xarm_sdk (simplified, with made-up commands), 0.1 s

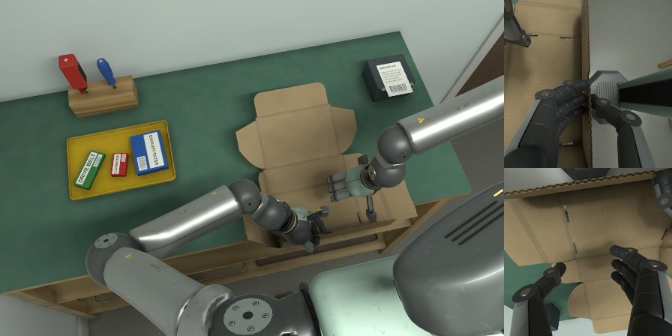R 413 -105 917, 23 7 -97, 5 100 8, 71, tips 0 -44 145, 23 41 147, 0 45 147, -23 45 147. L 315 15 882, -13 -54 -83, -99 9 9, 0, tips 0 8 141, 23 -8 145, 0 -9 144, -23 -9 145. Base. Camera 48 245 2004, 40 -9 -91, -22 -98 0
right.set_servo_cartesian([413.3, -105.4, 917.1, 175.3, 13.2, 176.1])
right.set_gripper_position(476)
right.move_thumb(0.0, -43.7, 145.1)
right.move_index(23.0, 41.5, 146.6)
right.move_middle(0.0, 44.6, 146.8)
right.move_ring(-23.0, 44.7, 146.8)
left.set_servo_cartesian([315.1, 14.8, 882.1, 173.8, -33.3, -92.0])
left.set_gripper_position(0)
left.move_thumb(0.0, 7.6, 141.5)
left.move_index(23.0, -8.3, 144.7)
left.move_middle(0.0, -8.6, 144.1)
left.move_ring(-23.0, -8.8, 144.8)
base.move(0.0, 0.0, 0.0)

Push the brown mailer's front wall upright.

right.set_servo_cartesian([406.8, -108.3, 930.4, 174.2, 11.1, 169.5])
right.set_gripper_position(385)
right.move_thumb(0.0, -38.8, 145.1)
right.move_index(23.0, 37.0, 146.6)
right.move_middle(0.0, 34.9, 146.8)
right.move_ring(-23.0, 34.9, 146.8)
left.set_servo_cartesian([336.1, 21.9, 880.6, 172.7, -33.2, -96.4])
left.move_thumb(0.0, -8.5, 132.4)
left.move_index(23.0, 1.7, 140.7)
left.move_middle(0.0, -0.6, 141.1)
left.move_ring(-23.0, 0.4, 141.1)
base.move(-0.1, 0.0, 0.0)
